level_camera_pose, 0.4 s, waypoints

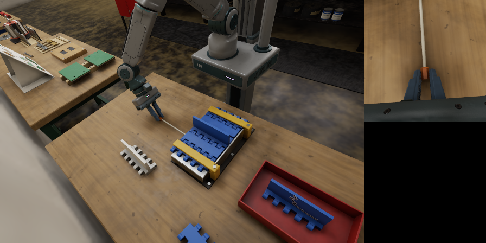R -184 576 574, 37 87 -33, -67 0 -75, 13. Base. Camera 591, -10 73 68, 99 14 0
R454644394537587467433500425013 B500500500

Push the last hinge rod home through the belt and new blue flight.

R454638393538586466434499425000
